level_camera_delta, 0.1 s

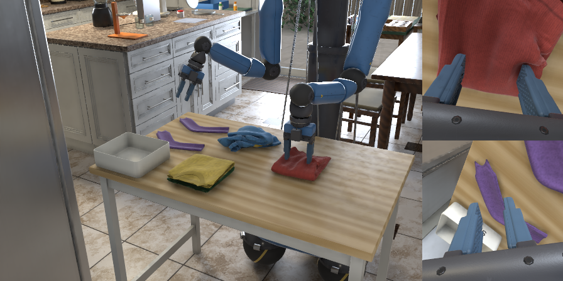R -137 573 1723, -41 88 -21, 88 45 16, 29. L 273 671 1328, 0 100 0, 88 0 -47, 66. Base. Camera 1505, -1 41 91, 100 3 0

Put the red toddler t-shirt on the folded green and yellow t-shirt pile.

R516500473503493497503 L506497491500515500494
